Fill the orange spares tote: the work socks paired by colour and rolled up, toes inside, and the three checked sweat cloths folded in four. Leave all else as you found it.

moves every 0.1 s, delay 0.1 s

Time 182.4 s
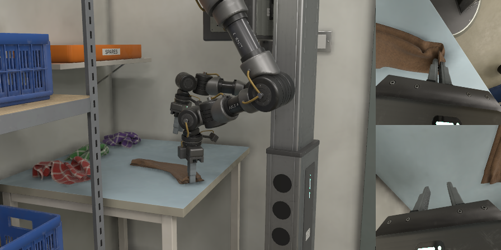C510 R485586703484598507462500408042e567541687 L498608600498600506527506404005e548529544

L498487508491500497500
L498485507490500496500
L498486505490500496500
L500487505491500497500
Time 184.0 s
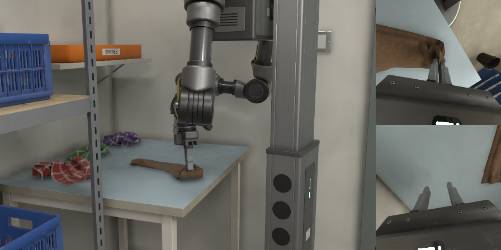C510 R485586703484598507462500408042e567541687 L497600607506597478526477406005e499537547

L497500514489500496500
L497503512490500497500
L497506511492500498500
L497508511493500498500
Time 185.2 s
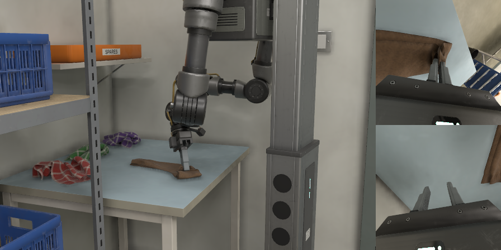C510 R485586703484598507462500408042e567541687 L494604616512588455524453415005e497540569

L500499498500500500517e505500497
L501498496e506500494
L501498496e506500494
hold
hold
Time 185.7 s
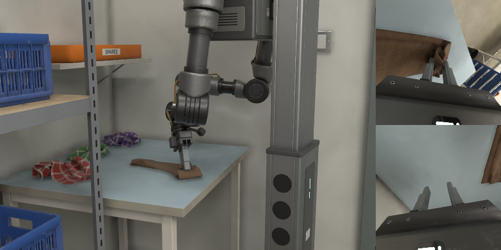C510 R485586703484598507462500408042e567541687 L494603615512588455524453415022e499540567

L500500500
hold
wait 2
L500499502501500500500
L499498506502500500500
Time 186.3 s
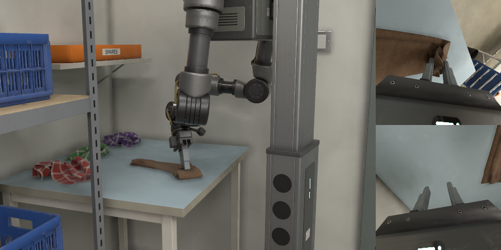C510 R485586703484598507462500408042e567541687 L494603615512588455524453415022e499540567

L497496510504500501500
L496495513505500501500
L497495511505500501500
L498496509504500501500
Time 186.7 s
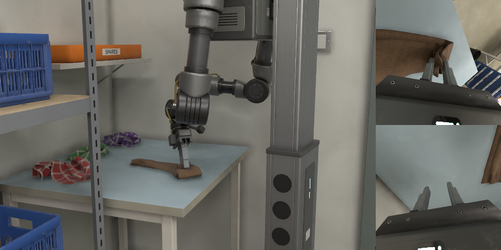C510 R485586703484598507462500408042e567541687 L493602619511591460524458413022e499540568

L498498505
L499499504501500501500
hold
hold
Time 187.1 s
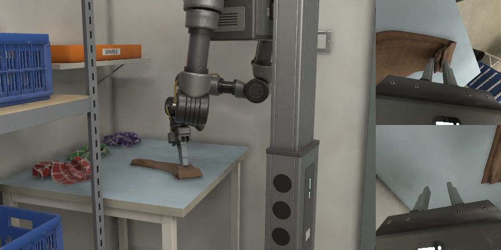C510 R485586703484598507462500408042e567541687 L493601621510592462525461411022e499540568

hold
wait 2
Le496500501
Le490499502
Le486498504
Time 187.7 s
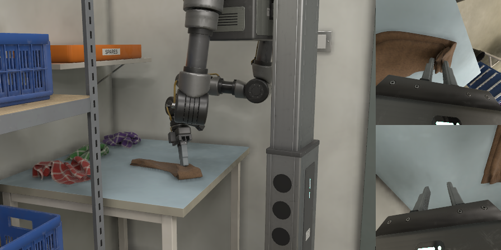C510 R485586703484598507462500408042e567541687 L493601621510592462525461411022e497540569

Le487498505
L499497500502500500500
L500492500506500501500
L500486499511500503500
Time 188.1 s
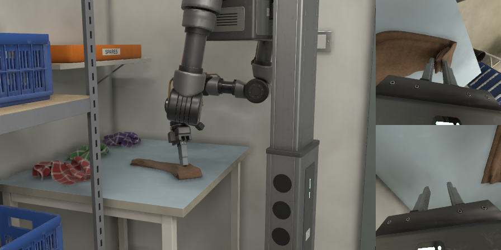C510 R485587703484598507462500408042e567541687 L492600622510593464525462411022e494540570

L501482497514500505500e489495471
L501484493516500507500
L503489488517500509500
L505494483516500510500
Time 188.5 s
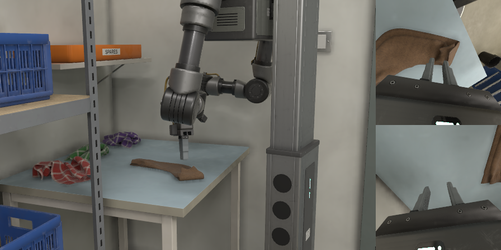C510 R485586703484598507462500408042e567541687 L493594619501599485527485405022e490537555

L506497481516500510500
L506500481516500509500
L506502483515500509500
L508504485513500507500
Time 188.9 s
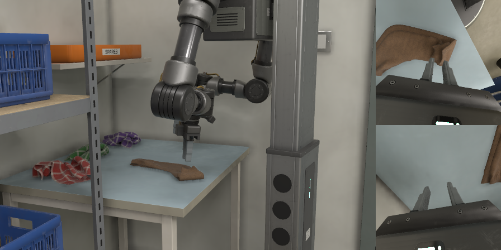C510 R485586703484598507462500408042e567541687 L495593612488599506527509404022e482530539

L510504490511500505500e443482517
L507503490508500503500e445487540
L499501488505500504500e455491544
L496501489502500503500e478497530
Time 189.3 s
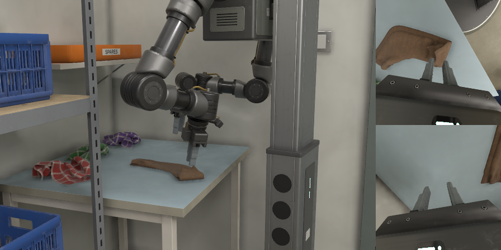C510 R485586703484598507462500408042e567541687 L498595608483597518526522406022e466525545

L498501494501500502500e494501516
Le500502508
L500500499
hold
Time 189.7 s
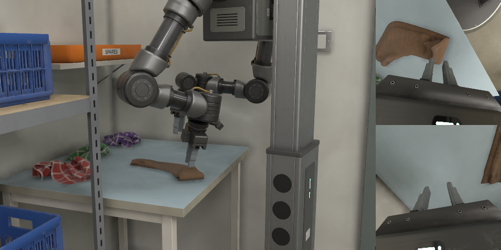C510 R485586703484598507462500408042e567541687 L497595606480596519526524407022e460525553

hold
L500504503502501500516e502495482
L500509503505502499500e502489465
L500514500508503498500
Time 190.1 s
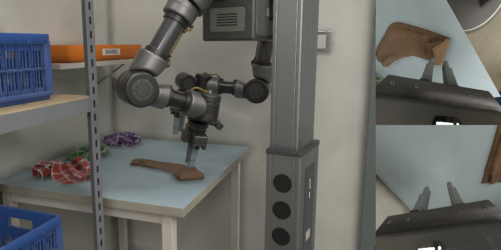C510 R485587703484598507462500408042e567541687 L497596607480596522525527407025e461523548

L501517500510504497500
L500519503508503497500
L499518507505502498500
L498514508
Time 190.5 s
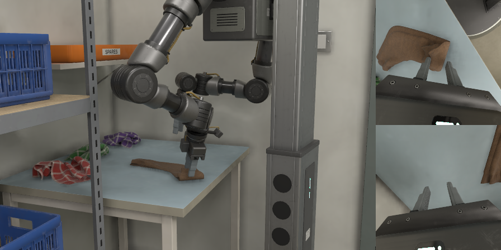C510 R485586703484598507462500408042e567541687 L497603607484593532523535409038e460520541

L498510507
L499507504
L500504502e503501498
L500502501
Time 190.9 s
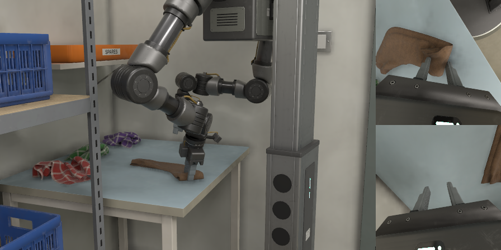C510 R485586703484598507462500408042e567541687 L496606610484593533522536409038e460520542

hold
hold
L500502501501500500497
hold
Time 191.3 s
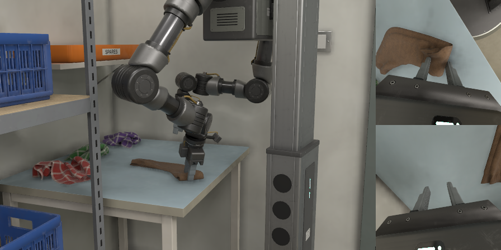C510 R485586703484598507462500408042e567541687 L496606610485593533522535409038e461520541

hold
L500501501500500500497
L500501501500500500497
hold
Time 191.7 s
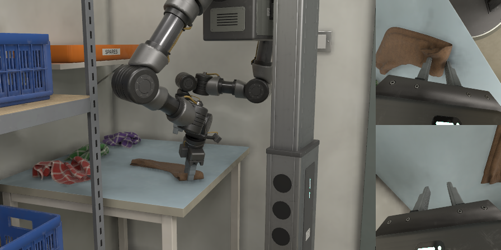C510 R485586703484598507462500408042e567541687 L496607610485593533522535409031e461520541

L499500501501500500497
hold
L500500500500500500497
hold
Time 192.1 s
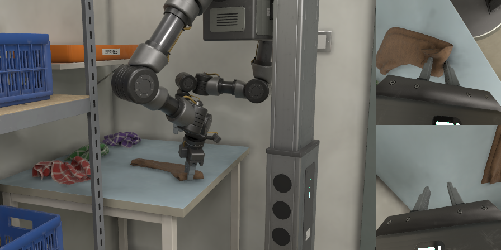C510 R485586703484598507462500408042e567541687 L496607610485593533522536409026e461520541

L500500500500500500497
hold
L500500500500500500497
hold
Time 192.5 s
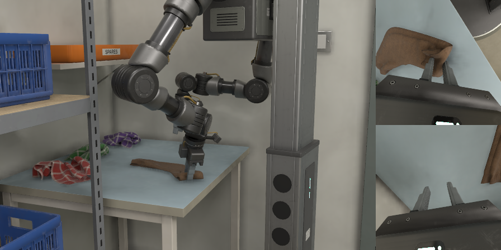C510 R485586703484598507462500408042e567541687 L496607610485593533522536409020e461520541

L500500500500500500497
hold
L500500500500500500497
hold
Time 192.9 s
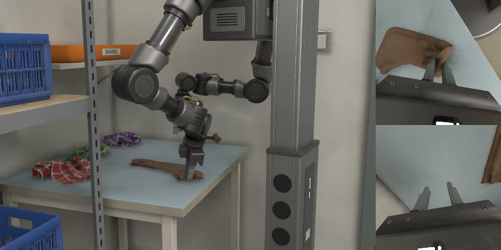C510 R485586703484598507462500408042e567541687 L496607610485593533522536409015e461520541

L500500500500500500497
hold
L500500500500500500497
hold
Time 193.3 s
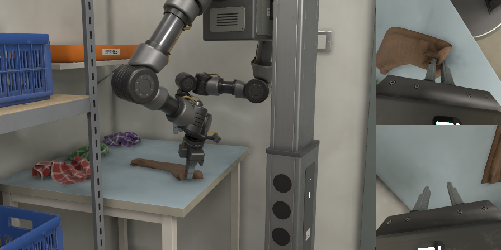C510 R485586703484598507462500408042e567541687 L496607610485593533522536409010e461520541

L500500500500500500497
hold
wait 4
L501501500500500500497e506502495
L501501500500500500504e516504485
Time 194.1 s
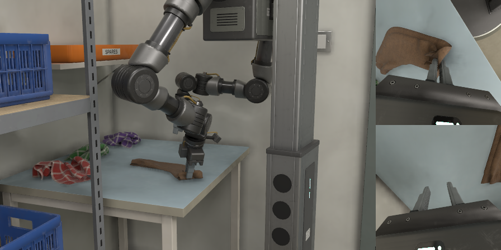C510 R485586703484598507462500408042e567541687 L496607610485593533522536409007e461520541

Le525505477
Le530505475
Le532504477
Le533504479
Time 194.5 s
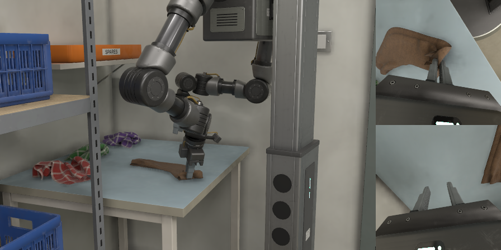C510 R485586703484598507462500408042e567541687 L496607610485593533522536409007e469522534

Le534504481
Le535504483
Le536504485
Le538504487
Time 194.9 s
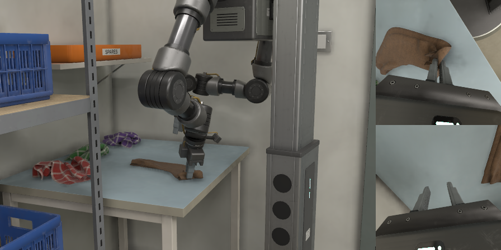C510 R485586703484598507462500408042e567541687 L496607610485593533522536409007e485524525

Le539503489
L499500500e541503492
Le542503494
Le544503497
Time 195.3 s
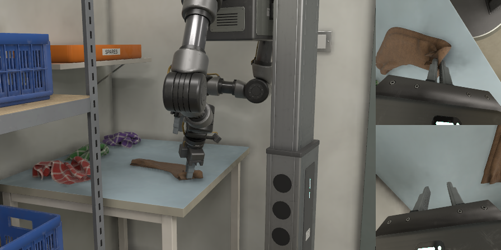C510 R485586703484598507462500408042e567541687 L496607610485593533522536409007e501525521

Le545502500
Le546502503
Le546501507
Le547501510
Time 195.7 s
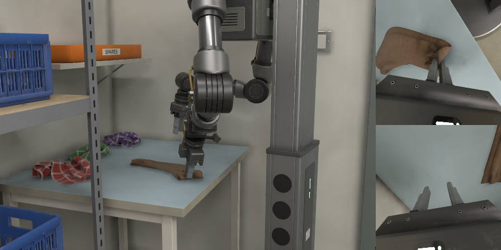C510 R485586703484598507462500408042e567541687 L496607610485593534522536409007e518525522

L500498500497500499500e533502512
L500495501493500497500
L499490504489501495500
L498486506486501493500
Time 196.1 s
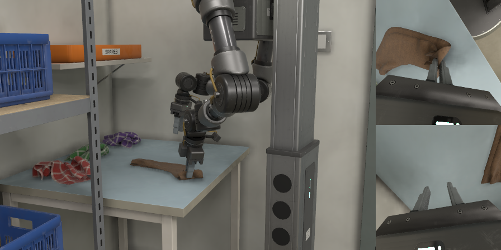C510 R485586703484598507462500408042e567541687 L496606610487594530523532408007e526526525

L498484507483501492500
L499484507482501492500
L498488510481500493500
L498493513481500494500
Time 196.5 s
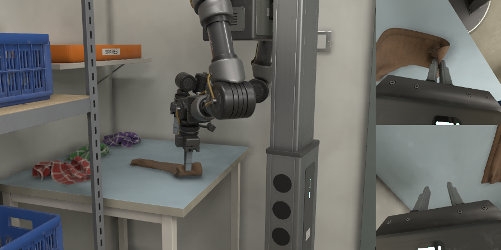C510 R485586703484598507462500408042e567541687 L495599613497600507523507403007e524534539

L496496515481500494500
L496497516481500494500
L496499516482500495504
L496503517483500497500
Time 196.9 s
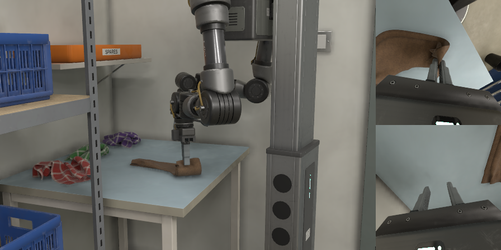C510 R485586703484598507462500408042e567541687 L494598618504599485523484404007e517539553

L496506518485500497500
L496508518486500496500
L496508518487500496500
L496508519489500497500
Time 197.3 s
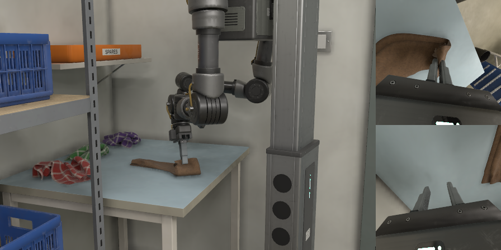C510 R485586703484598507462500408042e567541687 L492600625509592462522461411006e509541574

L496507517492500498500
L497506512495500499500
L498504507497500500500
L499503505
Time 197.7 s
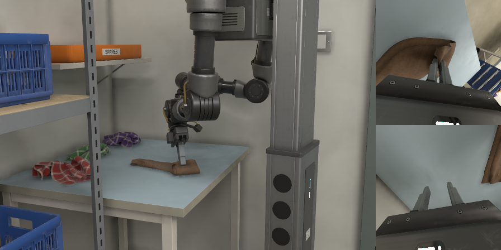C510 R485586703484598507462500408042e567541687 L491603631512587452520451415006e506541584

hold
hold
hold
hold
L500499497500500499519
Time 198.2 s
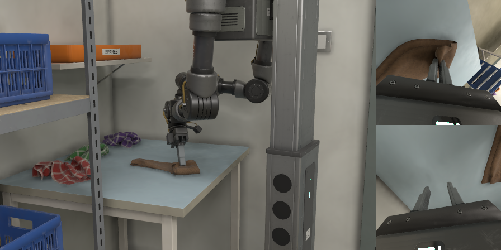C510 R485586703484598507462500408042e567541687 L491604632511587452521450416006e505540585

L501498495
L501498495
L501498497
hold
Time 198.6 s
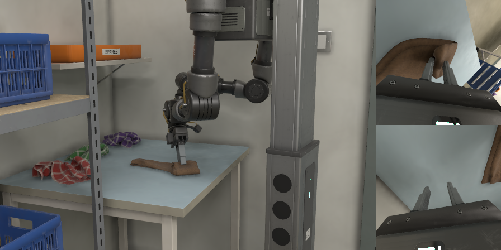C510 R485586703484598507462500408042e567541687 L491603630512587452520450416025e506541584

hold
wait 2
L499499503
L499498506501500501500
L498497511503500501500
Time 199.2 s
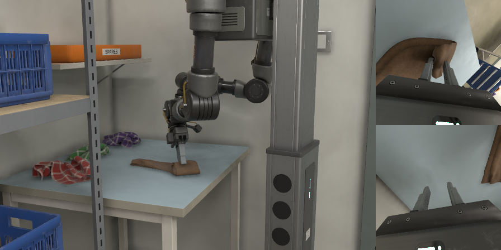C510 R485586703484598507462500408042e567541687 L491603631512587452520450416025e506541585

L497496513504500501500
L497496512504500501500
L498497509503500501500
L499498506
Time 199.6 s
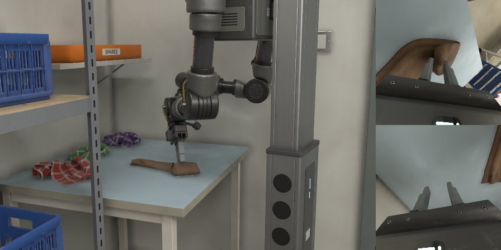C510 R485586703484598507462500408042e567541687 L490601635511589456521455413025e505540586

L499499504501500500500
L500500502501500500500
L500500500
hold
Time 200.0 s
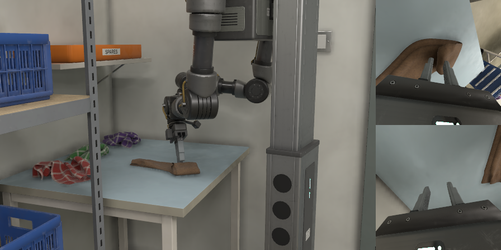C510 R485586703484598507462500408042e567541687 L489601637510590457521456413025e505540587

hold
hold
L500496501503500501500
L500491501507500502500
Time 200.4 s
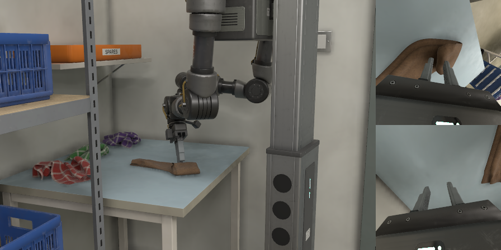C510 R485586703484598507462500408042e567541687 L489601637510590458521456413025e505540586

L500485501512500503500
L500482499515500504500
L501484494517500505500
L502489489516500506500e514500459
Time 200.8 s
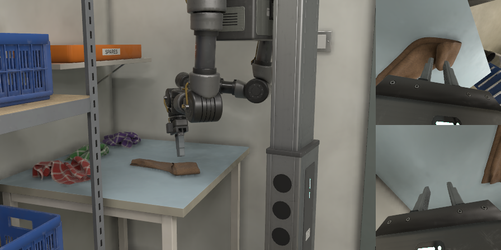C510 R485586703484598507462500408042e567541687 L489594637505597476523476406025e509541575

L503492486516500506500e513498456
L503493486516500506500
L503496484517500507500
L504499482517500507500
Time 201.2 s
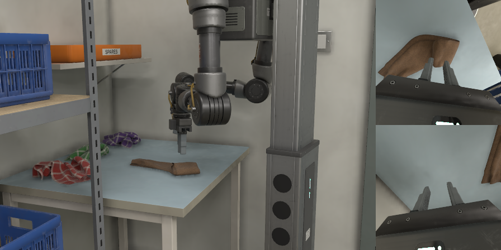C510 R485586703484598507462500408042e567541687 L491591631497600498524499403025e513540557

L504501480516500507500
L505502482516500507500
L506502487514501506500
L504503486510500504500
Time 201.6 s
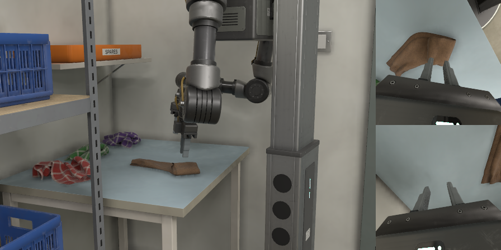C510 R485586703484598507462500408042e567541687 L493592624487597519523522405025e496532537

L502503489506500502500
L501502491503499501500
hold
hold
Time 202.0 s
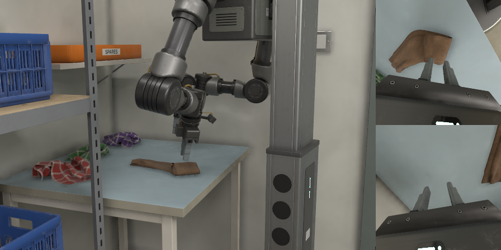C510 R485587703484598507462500408042e567541687 L493593621485596525523527407025e477527535

hold
hold
L499501500
L501502500501501500517
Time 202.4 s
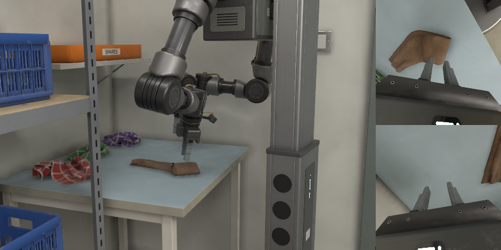C510 R485586703484598507462500408042e567541687 L493593621485596525523528407025e476526535

L503505500503501500500e484496506
L504509499506500501500e478494508
L504513499509500501500e485495505
L505515499510500501500e498498500
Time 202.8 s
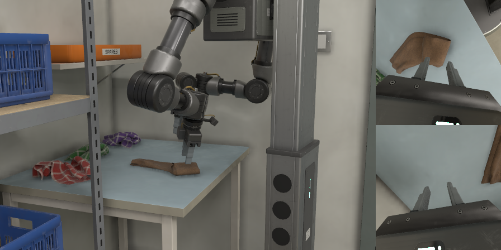C510 R485586703484598507462500408042e567541687 L495596621485594531522534409042e471525537

L504516501508500502500
L502516504506500501500
L499516508
L497515509
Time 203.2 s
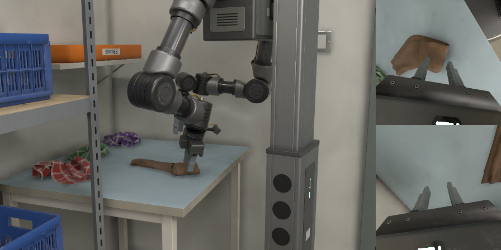C510 R485586703484598507462500408042e567541687 L496601621483590539522542412042e472525537

L497511508
L498508505
L499504503
L500502501
